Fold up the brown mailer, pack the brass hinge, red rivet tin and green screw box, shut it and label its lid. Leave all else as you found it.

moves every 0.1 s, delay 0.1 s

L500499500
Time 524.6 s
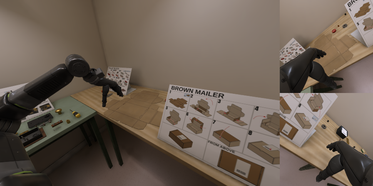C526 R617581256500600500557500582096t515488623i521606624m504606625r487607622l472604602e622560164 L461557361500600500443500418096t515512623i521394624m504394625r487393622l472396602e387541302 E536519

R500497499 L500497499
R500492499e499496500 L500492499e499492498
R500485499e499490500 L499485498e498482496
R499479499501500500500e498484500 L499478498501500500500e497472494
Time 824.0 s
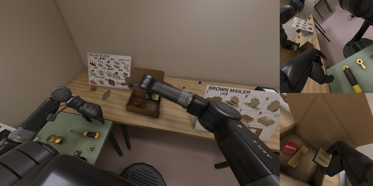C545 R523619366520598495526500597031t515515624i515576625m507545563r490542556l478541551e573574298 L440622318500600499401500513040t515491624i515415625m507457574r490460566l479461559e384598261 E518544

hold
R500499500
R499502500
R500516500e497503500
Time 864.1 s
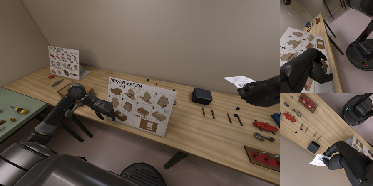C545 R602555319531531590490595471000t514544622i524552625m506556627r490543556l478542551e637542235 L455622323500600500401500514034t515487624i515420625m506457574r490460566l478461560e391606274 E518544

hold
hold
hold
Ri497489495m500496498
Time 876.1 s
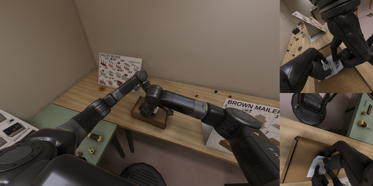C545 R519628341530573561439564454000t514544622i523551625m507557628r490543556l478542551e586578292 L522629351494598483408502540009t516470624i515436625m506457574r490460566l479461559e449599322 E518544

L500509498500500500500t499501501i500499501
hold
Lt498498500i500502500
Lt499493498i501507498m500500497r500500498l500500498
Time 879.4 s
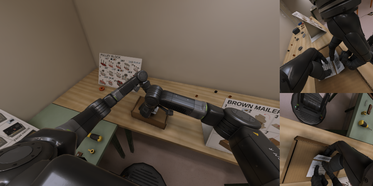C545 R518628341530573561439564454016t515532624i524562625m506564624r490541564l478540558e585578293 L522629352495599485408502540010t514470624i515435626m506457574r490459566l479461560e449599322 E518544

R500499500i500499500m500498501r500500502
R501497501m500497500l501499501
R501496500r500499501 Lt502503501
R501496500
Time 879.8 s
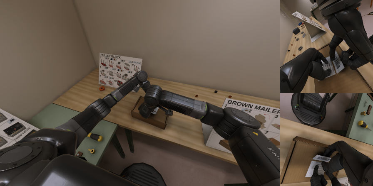C545 R518627341530573561439564454016t515532624i524562625m506562625r490541566l479539560e585578293 L522630352495599485408502540009t514470624i515436626m506457574r490459566l479461560e449599322 E518544

L499509497i500499500
Lt502503501
hold
hold
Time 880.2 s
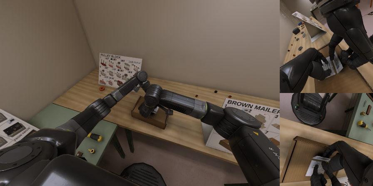C545 R518627341530573561439564454015t515532624i524562625m506562625r490540566l479539560e585578293 L522630352495599485408502540009t514470624i515436625m506457574r490459566l479461560e449599322 E518544

R498497493 L501508502501500499500
R495495486 L504508508504500498500t503504502
R496493479 L506507512506500497500
R500490474 L506506513507500496500t496504502
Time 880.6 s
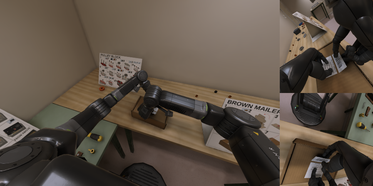C545 R517625337530573561439564454015t515532624i524562625m506562625r490540566l479539560e586578293 L524630355497599490408502540009t523471624i515436625m506457574r490459566l479461560e450599323 E518544

R510486470 L506506515508500496500t492504501
R520483468499500500500 L505505514507500497500t490504501
R532481468 L501506504505500498500t488504501
R539479469 L496507492t487505500
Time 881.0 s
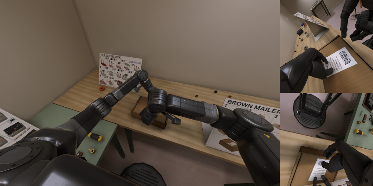C545 R522620325530573561439564453015t515532624i524562625m506562625r490540566l479539560e591577291 L526629359501600498408501540009t522470625i515435625m506457574r490459566l479461560e450598323 E518544

R543479470 L493507484t488504500
R540480472 L491507482t492504500
R527487481 L490507481
L490507481t503503501
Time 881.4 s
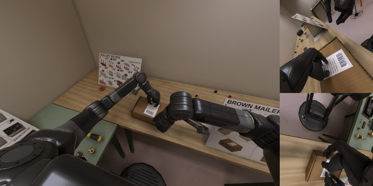C545 R537612314530573561439564453015t515532624i524562625m506562625r490540566l479539560e607573282 L523629354502600500408501540011t505472624i515436625m506457574r490459566l479461560e445601321 E518544

L489507480t508502501
L489507480t510502501
L489507480t513501502
L490507480t513501502
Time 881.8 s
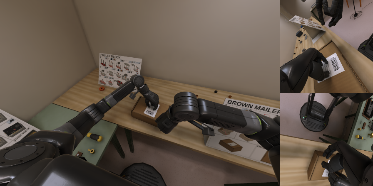C545 R538612313530574561439564453015t515532624i524562625m506562625r490540566l479539560e609572280 L520630347502600501408502540012t506473623i515436625m506457574r490459566l479461560e440604318 E518544

L490508479t513501502
L490508480t514501501
L493508486t513501501
L495508492t513501501
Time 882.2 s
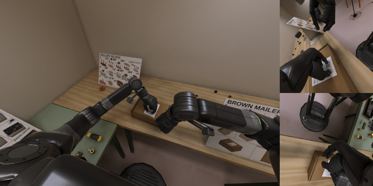C545 R538612313530574561439564453015t515532624i524562625m506562625r490540566l479539560e609572280 L517630341502600501408501540010t512471624i515435625m506457574r490459566l479461560e435606315 E518544

hold
hold
hold
R500499499t500494500i500506500m500506500 L498493497t506508500i500494500
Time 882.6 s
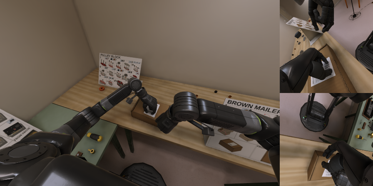C545 R538612313530574561439564453015t515532624i524562625m506562625r490540566l479539560e609572280 L517630340502600500408501540010t518471625i515435625m506457574r490459566l479461560e434606314 E518544

Rt500489500i500512500m500512500 L497479498t505515500i500488500
Rt500484500i500516500m500516500 L491465501501500499500t499519500i500483500
Rt500482500i500517500m500517500 L481462501t493517500i499483500
Rt500482500i500517500m500517500 L464468503t492514500i499485500
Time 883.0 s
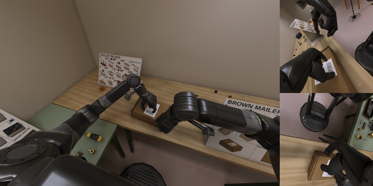C545 R538611313530574561439564453047t515516624i524578626m507578625r490540566l479539560e609572280 L513619340502600501409501540037t521489625i515418626m506457574r490459566l479461560e432603317 E518544

Rt500487500i500513500m500513500 L451477504i500491500
L443483505
L442485505t499501500
L443485505
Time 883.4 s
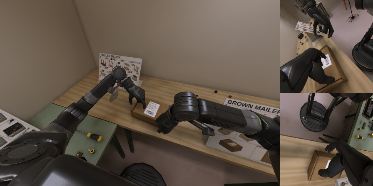C545 R538611313530574561439564453072t515504624i524590626m507591625r490540566l479539560e610572280 L495612342502600501408502540050t515498625i515410626m506457574r490459566l479461560e420599315 E518544

L447485504500500500500
L466490502
hold
hold
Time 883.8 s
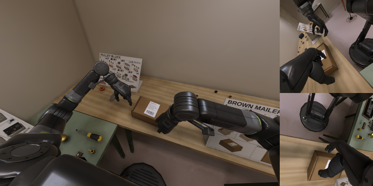C545 R539611313530574561439564453073t515503624i524591626m507591625r490540566l479539560e610572280 L478608343503600501409502540050t515498625i515410626m506457574r490459566l479461560e407594310 E518544

hold
hold
hold
hold
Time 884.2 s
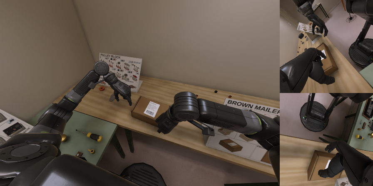C545 R539612313530574561439564453073t515503624i524591626m507591625r490540566l479539560e610572280 L478608343502600501409502540050t515498625i515410626m506457574r490459566l479461560e406594310 E518544

hold
L501499498
hold
hold
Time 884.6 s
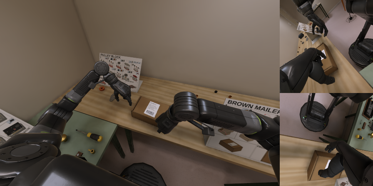C545 R539611313530574561439564453073t515503624i524591626m507591625r490540566l479539560e610572280 L478608343502600501409502540050t515498625i515410626m506457574r490459566l479461560e406594310 E518544

hold
hold
hold
hold
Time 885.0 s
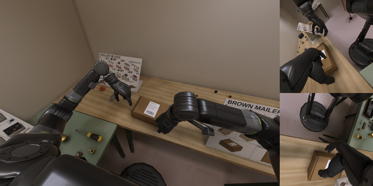C545 R539611313530574561439564453073t515503624i524591626m507591625r490540566l479539560e610572280 L478608343502600501409502540050t515498625i515410626m506457574r490459566l479461560e406594310 E518544

done
